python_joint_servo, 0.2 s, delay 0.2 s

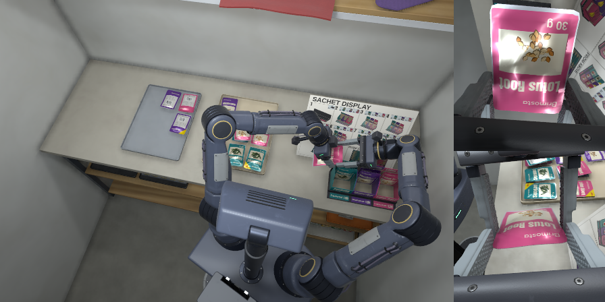R joints 3 40 9 73 29 87 69, 490 -57 252, -33 78 -53, 92 39 0, 80. L joints -3 29 31 96 -18 45 -29, 479 -32 237, 21 -48 -85, 92 39 0, 79. Torso joints 533. Base. Camera -139 -43 1305, 34 30 -89, 57 -82 -5
right.servo_j([0.056, 0.694, 0.160, 1.282, 0.512, 1.524, 1.205])
right.gripper.move(0.080)
left.servo_j([-0.060, 0.506, 0.546, 1.672, -0.306, 0.779, -0.499])
left.gripper.move(0.079)
torso.move(0.533)
base.move(0.000, 0.000, 0.000)

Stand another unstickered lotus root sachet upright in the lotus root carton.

right.servo_j([0.056, 0.694, 0.161, 1.282, 0.512, 1.527, 1.204])
right.gripper.move(0.077)
left.servo_j([-0.058, 0.508, 0.546, 1.670, -0.305, 0.780, -0.501])
left.gripper.move(0.092)
